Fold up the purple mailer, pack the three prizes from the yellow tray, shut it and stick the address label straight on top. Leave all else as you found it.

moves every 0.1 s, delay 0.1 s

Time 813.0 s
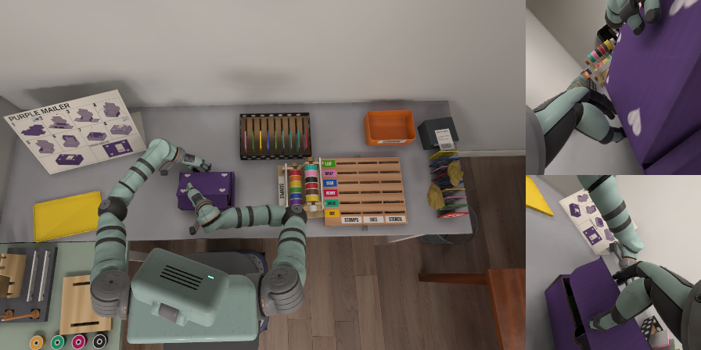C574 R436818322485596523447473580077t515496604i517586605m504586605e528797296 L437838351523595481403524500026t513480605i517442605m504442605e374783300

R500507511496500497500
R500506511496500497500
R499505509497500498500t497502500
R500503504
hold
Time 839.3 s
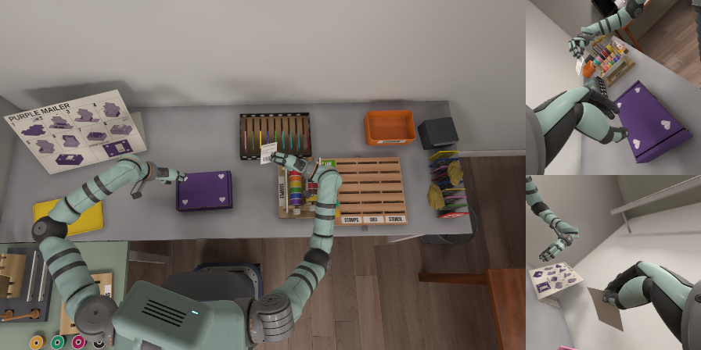C574 R504785344423553536452415523000t513536604i518544605m504545605e544805257 L422798331500600499401500483026t513480605i518441605m504442605e344755281

R454510483499500501500 L511516514
R455510483 L511516514
R455510483499500501500 L511515514
R455512483 L512515514
R457514484499499501500 L512515513
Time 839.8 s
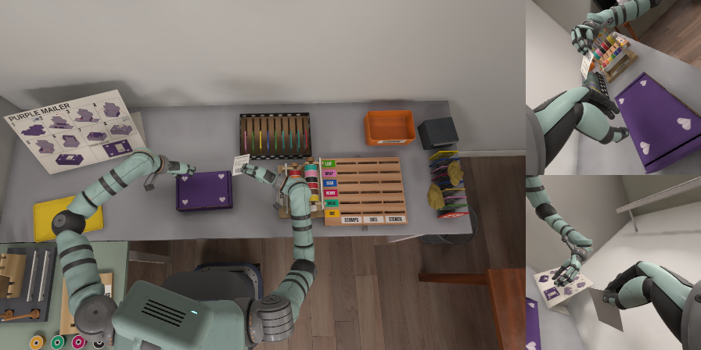C574 R479792336423553536453415525000t513536604i518544605m504545605e533815250 L428808340500600499401500483026t513480605i518441605m504442605e354761286

R458518485498499501500 L511515513
R459521485 L510514513
R462524486499500500500 L506508508
R463526486499500500500e483508488
R463528486499500500500e495504491
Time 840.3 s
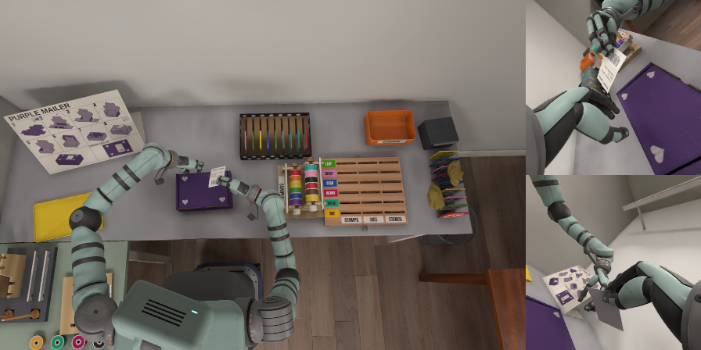C574 R457805328422553534454415527000t513536604i518544605m504545605e520821242 L432814345500600499402500483026t513480605i518441605m504442605e362765289

R467527487e501501495 L500498498
R481516492499500500500e501500499
R494505497e501499501
hold
hold
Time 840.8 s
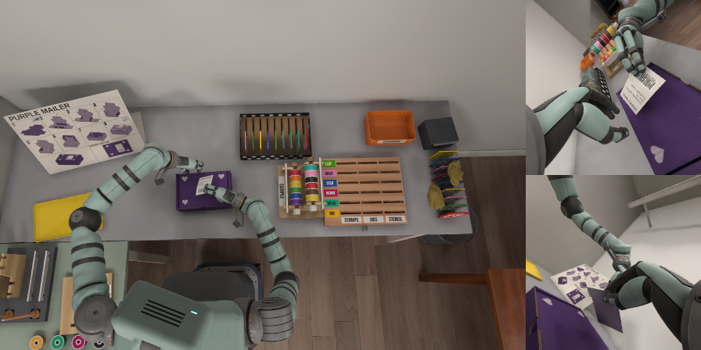C574 R447813325422553533454416528000t513536604i518544605m504545605e521822240 L432814345500600500402500483026t513480605i518441605m504442605e361765289

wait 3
L500498499
hold
hold
R498509501499500501500 L502501498
R496519503498500502500e492501502 L505505496501500501500
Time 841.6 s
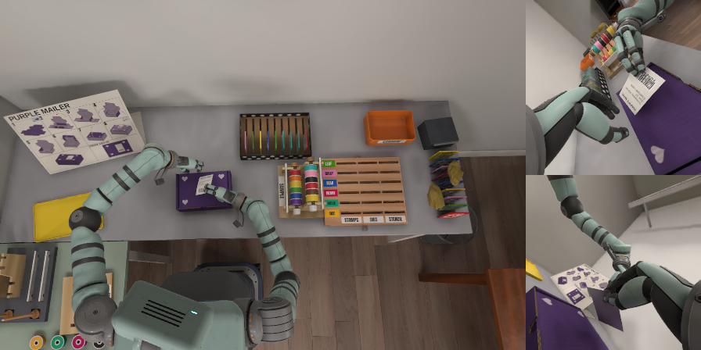C574 R447815325422553533455416529000t513536604i518544605m504545605e520822240 L433815345500600500402500483026t513480605i518441605m504442605e362765289

R497519501497500500500e498500501 L506506496
R501514497495501498500 L507506497
R503512495495501498500 L507506496
R503510494497500499500 L506506496
R502505496t502508497m499497498
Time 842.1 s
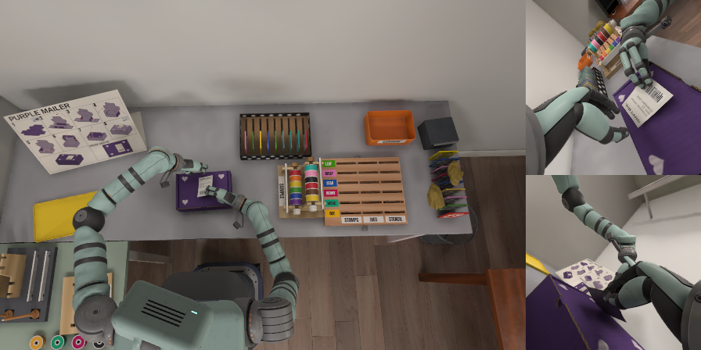C574 R447824324423556529454418535000t513536604i518544605m504545605e520822238 L436819343499600500402499483026t513480605i518441605m504442605e364767289

hold
R500499499 L500498499
hold
hold
hold
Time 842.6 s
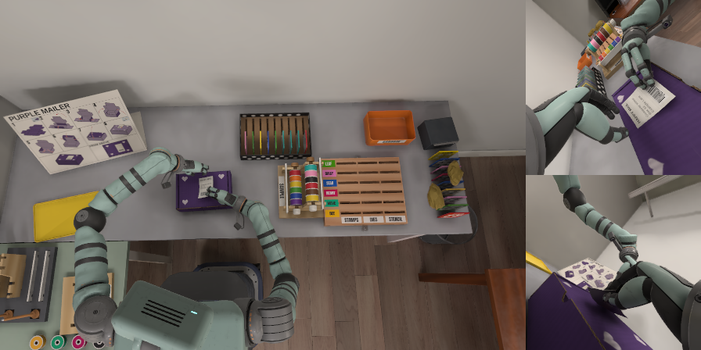C574 R447825324423556529454419535000t513536604i518544605m503545605e520822238 L436819343499600500402500483026t513480605i518441605m504442605e364767289

R501503498497500499500 L506507495
R502507497495501498500 L512515492
R502506497495501499500 L512516491
R501504498497500499500 L511516491
R500502499 L507516492
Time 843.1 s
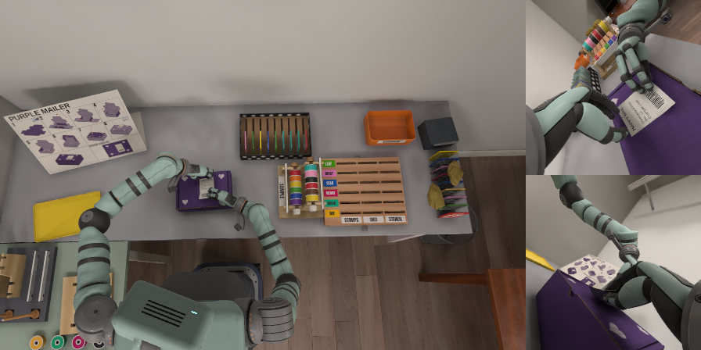C574 R448828323424560526453422541000t513536604i518544605m503545605e522822238 L441827340499600500402499483026t513480605i518441605m504442605e367772288

Rt501506498i499495498m501498499 L502514495
Rt500502499i500498499m500499499 L500508497
Rt500499500i500501500m500501500
R499499500499500500500t500499500i500502500
R500499500t500498500i500502500m500502500 Lm499499501
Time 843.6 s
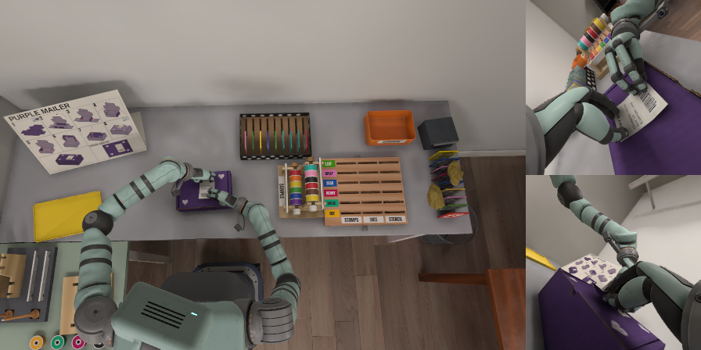C574 R448828323424560526452422541000t513534604i518545605m503546605e522822238 L442830339499600501402500483026t512480604i518441605m504442605e367774288

Rt500497500i500503500m500503500 Lt501499500
Rt500493500i500506500m500506500 Li500500501
Rt500492500m500504500 Lm500498501
Rt500492500
Rt499493500 Lt501499500
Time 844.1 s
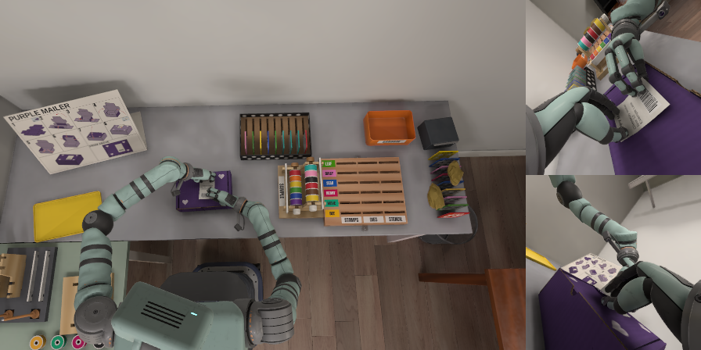C574 R448829323424560525452423542011t513527604i518551605m503551605e522822238 L442830339500600501402500483025t512480604i518442606m503442605e367774288

Lt501499500m500498501
hold
Lm500498501
R500498499500500499500t499498501
R500498500499500498500
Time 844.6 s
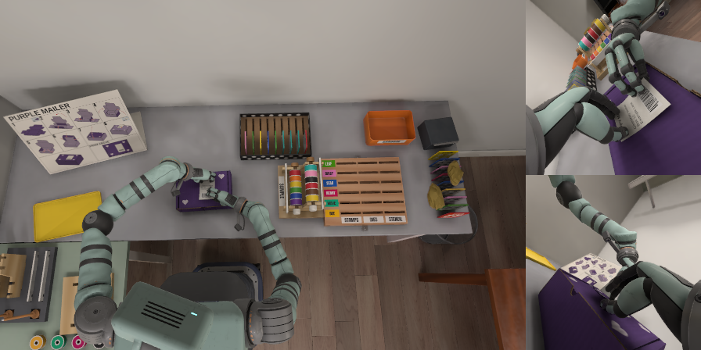C574 R448828323425561525452423542015t513524604i518552605m503551605e522822238 L443830339500600501402500483025t513480604i518442606m503442605e367774288

R500498500499500498500t500499501 Li500499500m500497501
R500498500499499498500 Lt500501500i500499499
R500498499499499495500t500500501
R501497499498499492500t500501500 Lm500497501
R503497498498498491500t500502500 Lt499501500
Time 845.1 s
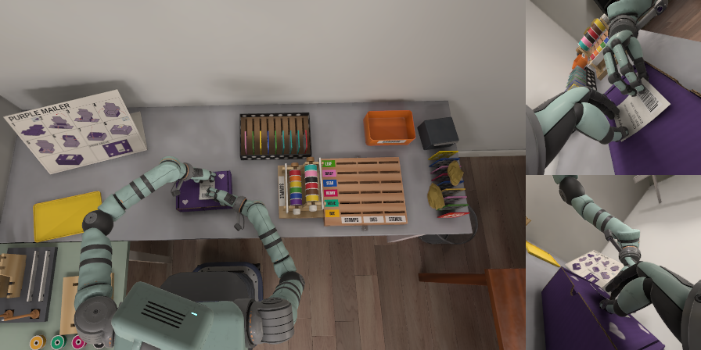C574 R448828323430567523445428543015t512524605i518552605m503551605e527820241 L442830339500600501402500483025t513480604i518441605m503442605e367774288

R504497497498498492500
R505498497499499494500 Lm500496501
R507498496501499496500 Lt499500500i500499500m500498501
R509498494502500497500 Lt500496499i500502500m500501500
R510498493503500498500 Lt500491499i500505500m500502500
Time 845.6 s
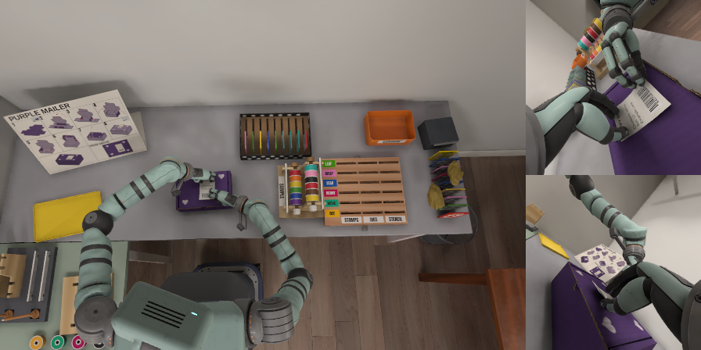C574 R452828321437575522437435542013t513526605i518552605m503552605e533818242 L442830339500600501402500483025t513479604i518441605m503442605e367774288

R513496492506500498500 Lt501487497i500507499m500504499
R516494491507500498500
R517489489506500498500 Lt500497499m500501500
R516486490506500498500 Lt499511503i500494502m500495502
R509490494 Lt499512503i500493502m500494502
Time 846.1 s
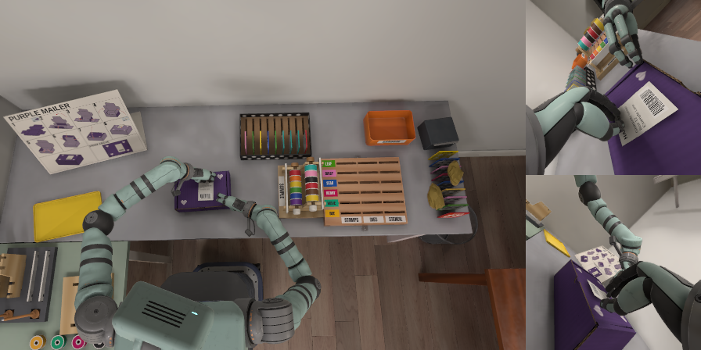C574 R461824316440574530435433535013t513526605i518552605m503552605e540816235 L443830339500600501402500483011t514470602i518447604m503446604e367774288

R502496498 Lt499510502i500492502m500493502
Lt499509501i500492502m500494502
Lt499508501
Lt499507501i500492501m500495502
Lt500505501i500493501
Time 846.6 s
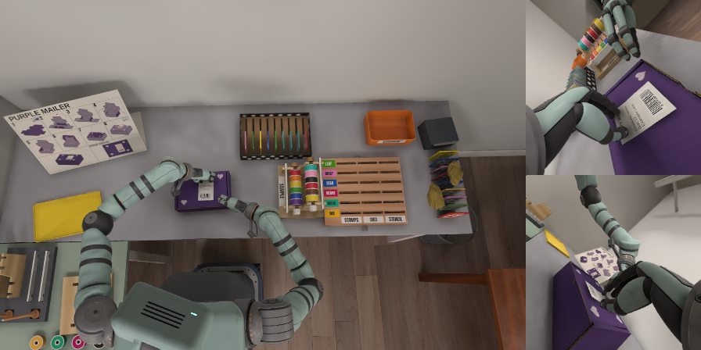C574 R461823316440574531434433534013t513526605i518552605m503552605e541816235 L442830339500600501402500483026t512481604i518443605m504441605e367774288

Li500493501
R501500501
hold
Lt500502500
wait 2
R507491495497506496500t500495499i500506500m501506500 L499496499t500501500i500496500
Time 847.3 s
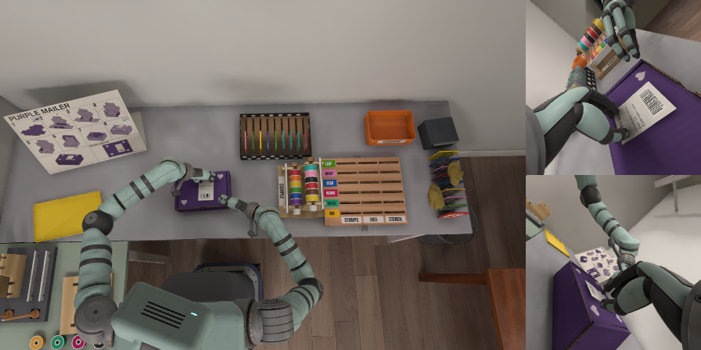C574 R462823316440574531434433534013t513526605i518552605m503552605e541816235 L442830339500600501402500483028t513482605i518440606m504441605e367774288

R514482491495512493500t500489499i500511500m501512500e511497488 L500490496m499497501
R516478489494515493500t500484500i500516500m500516500 L501491484t500498500i500501500m499500500
R516479488494516493500t500482500i500518500m500517500 L501497473i500504500m500503499e486496497
R515480490494516493500t500481500i500519500m500518500 L500505479t500498500
R516482493494515493500t500481500i500519500m500519500 L500510490
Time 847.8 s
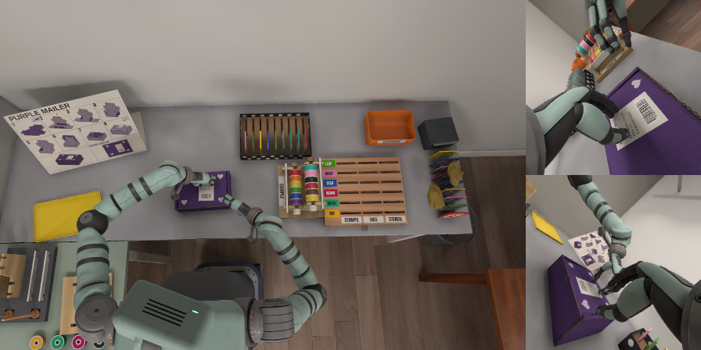C574 R470814312458583535438445556047t513510605i518570605m503569605e542817228 L443828332499600501402500483029t513481605i518439606m503439606e362772287

R518486497493515493500t500486500i500512500 L500507497t500499500
R518490500493515494500i500507500 L500501499
R518493503493516495500 L500496498
R517495505492516496500 L500490494
R517498506492516497500 L500491485
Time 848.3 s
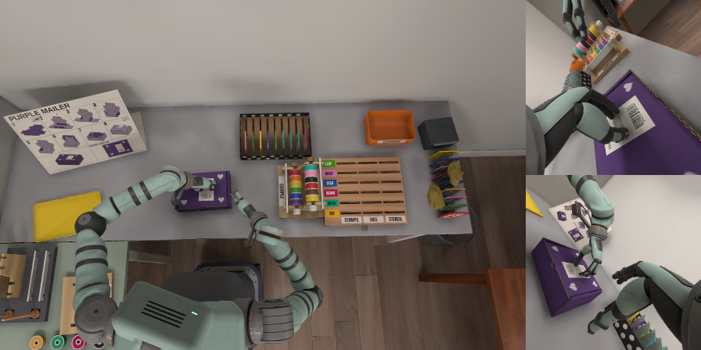C574 R481809312478592533453460579080t512493604i518585605m503585605e539818231 L443829330500600501402500483026t513480605i518441606m503441605e361772286

R518500508492515497500 L501498477
R518502510491515497500 L501505482
R519504511491516497500 L500509492
R519504512492516497500 L500507497
R519504513492515497500 L500501499
